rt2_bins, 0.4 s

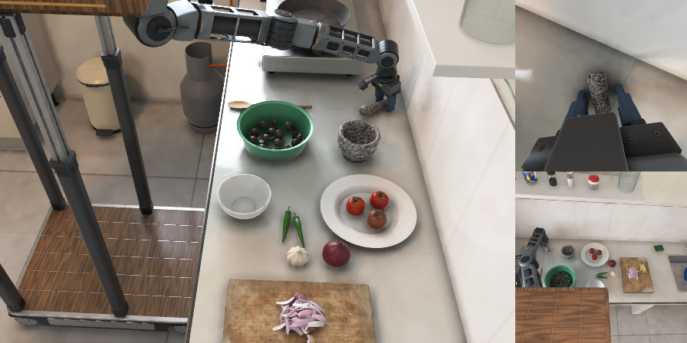R 1038 228 15, 18 12 -98, 54 -84 0, 48. Camera 635 -1169 1091, -2 69 -72, 100 5 1

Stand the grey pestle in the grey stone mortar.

0 127 128 128 128 128 128 158
